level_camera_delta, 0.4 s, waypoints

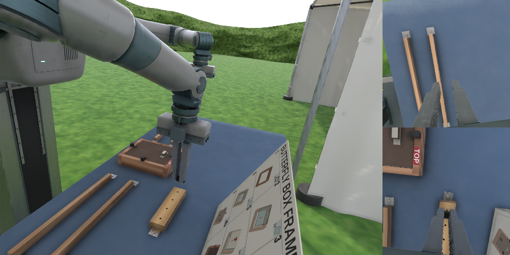R 4 365 552, 0 100 0, 93 0 -36, 10. L 50 285 1033, 0 100 0, 95 0 -32, 23. Base. Camera 434, 4 37 93, 99 -10 0

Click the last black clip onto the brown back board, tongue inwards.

R473477589500572500490 L500500500500500500500 B500500500
